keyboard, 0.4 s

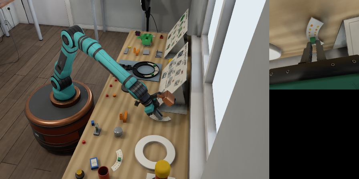R 147 996 914, 58 80 -12, 20 0 98, 13. Camera 1029, 0 65 76, 100 0 0

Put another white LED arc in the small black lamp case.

> a21 r25 w11 e4 x13
